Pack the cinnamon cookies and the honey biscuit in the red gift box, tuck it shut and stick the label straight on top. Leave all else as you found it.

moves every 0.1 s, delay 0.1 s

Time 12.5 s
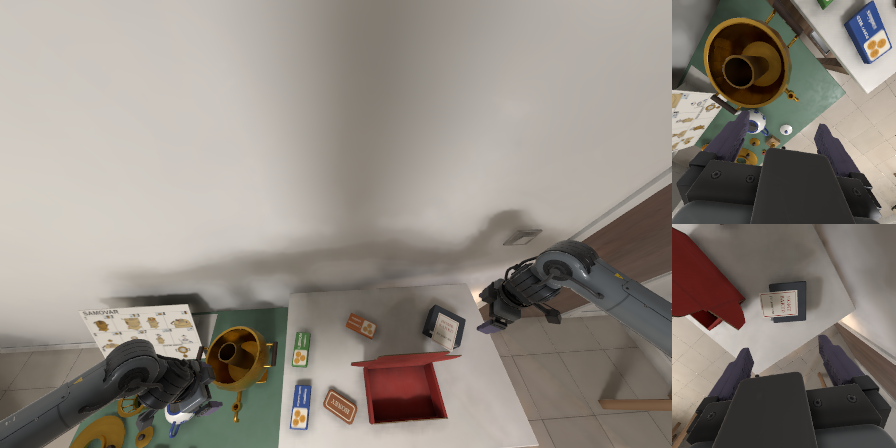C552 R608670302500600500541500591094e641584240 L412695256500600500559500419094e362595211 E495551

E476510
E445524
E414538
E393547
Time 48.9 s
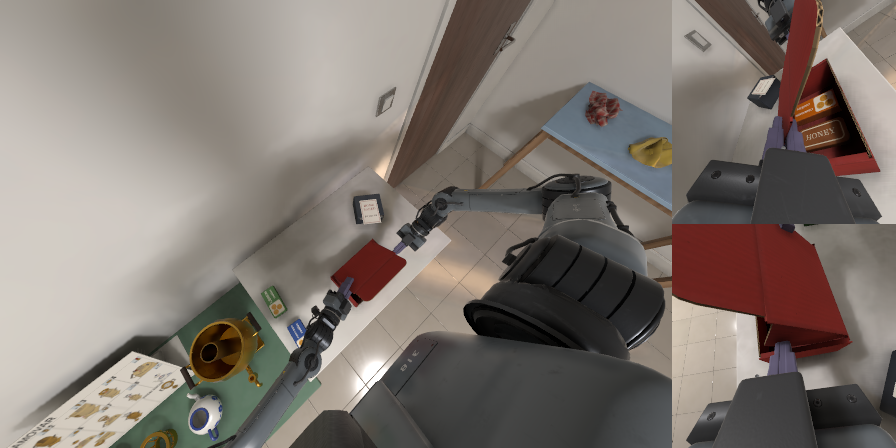C568 R555714304447571453434500575000e623603305 L514706279548532582540575447008e442643171 E457568

R508464512512500486500
R506456507509500490500
R502454498506500494500
R497454491e472425533
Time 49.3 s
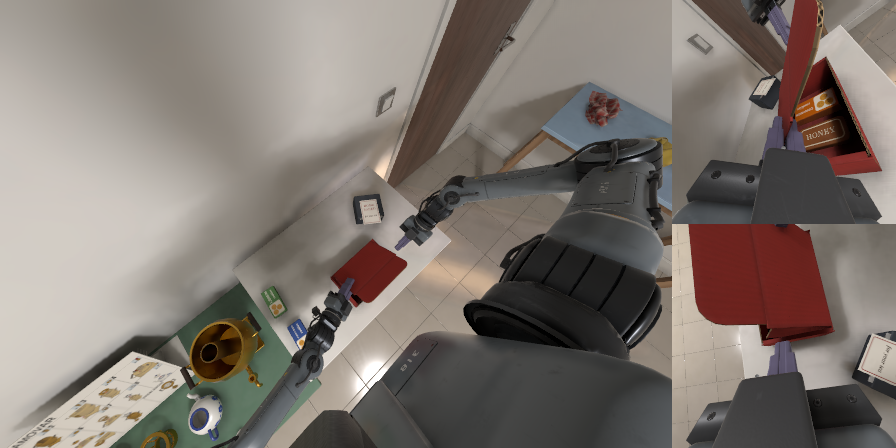C568 R558700308461585466434500575000e626580313 L514707279548531582539576449008e442643171 E457568

R488463481500500499500e479451519
R478478472501500499500e493489504
R470492464501500498500e510521494
R468499464501500498500
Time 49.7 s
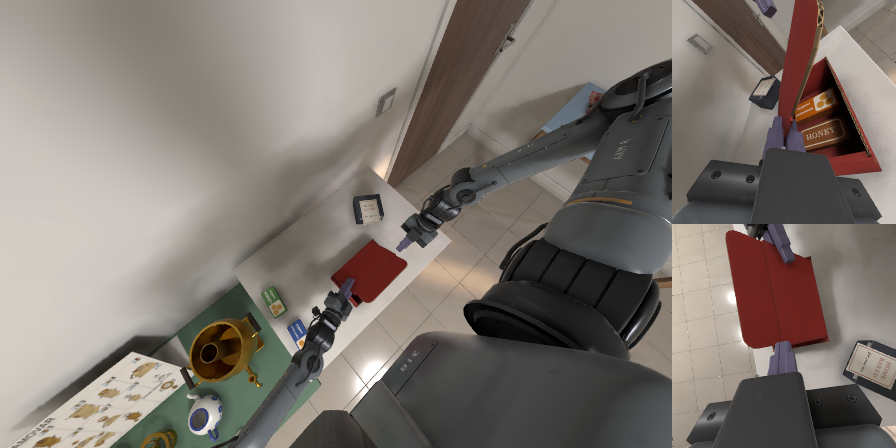C568 R552685300464588468434500575000e618559322 L514707279548531582539576449008e442643171 E457568

R468502465501500498500
R468502465502500498500
R466502464502500498500
R466502464501500498500
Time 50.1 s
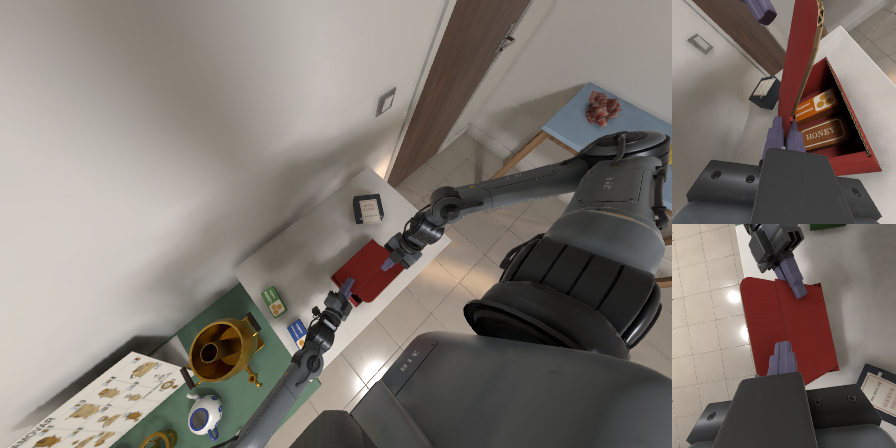C568 R536685282467590471434500575000e626594308 L514707279548531582539576449008e442643171 E457568

R475501473501499499500
R489500489
R499500499500500499500
hold
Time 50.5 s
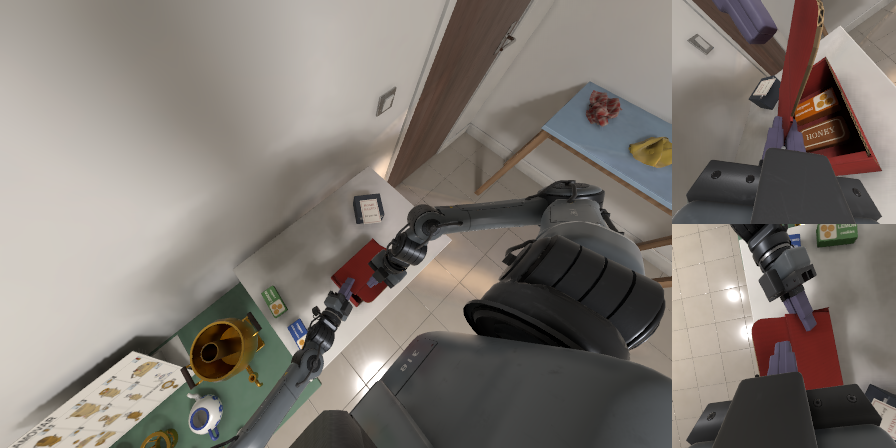C568 R528685273468591472434500575000e622606303 L514707279548531582540576449008e442643171 E457568

R501501499
R505506495500499500500
R510513488500498500500
R512518485
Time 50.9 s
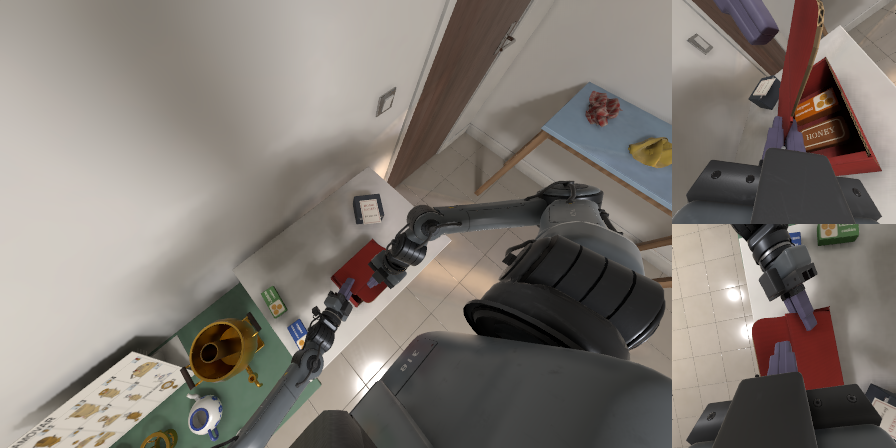C568 R529686272469591472433500574000e623607303 L514707279548531582539576449008e442643171 E457568

R512520486
R510522487501500501500
R509524489503499503500
R506525494505499505500
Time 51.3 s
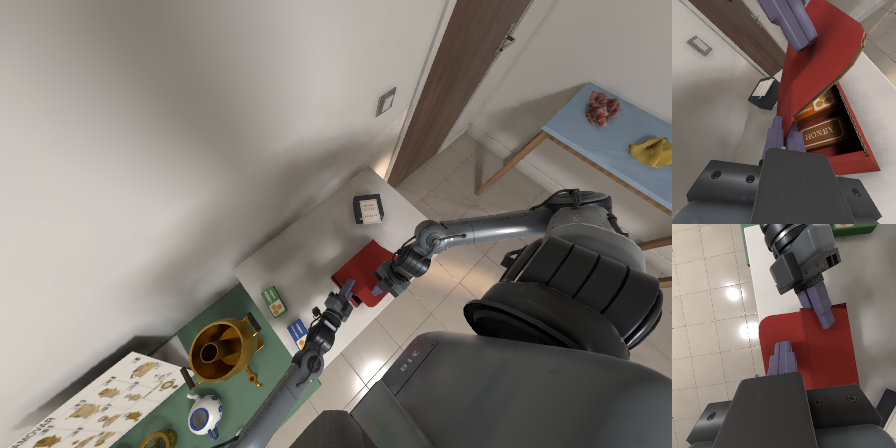C568 R533695267468591473433498574000e626607298 L515707278548531582538577449008e442643171 E457568

R502526501507500506500
R497524508508500506500 L498496503500499499500
R494522512509500507500 L499496503
R494518514509501507500 L500498502502499500500
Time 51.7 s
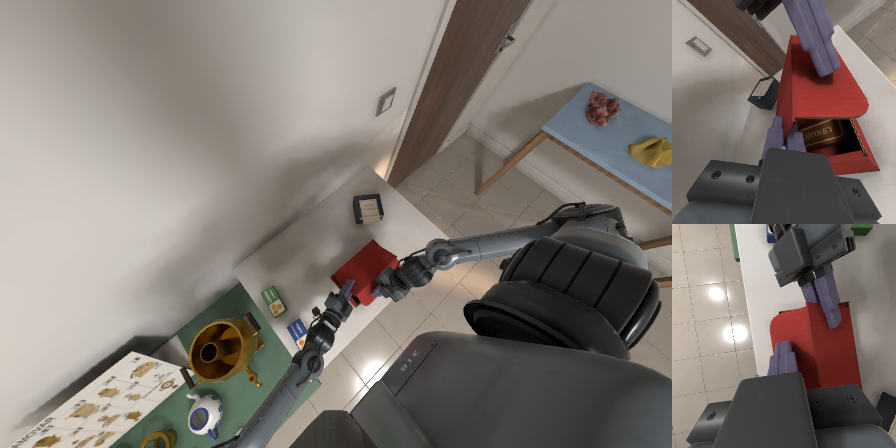C568 R533704267459589481433484572000e630608291 L515708278548530582538577449008e442643171 E457568

R495514512507501505500 L503500498504500502500
R498512509506500504500 L504503496506500505500
R500512505505500504500 L505505495508501507500
R503513502504501503500 L505507494510501508500
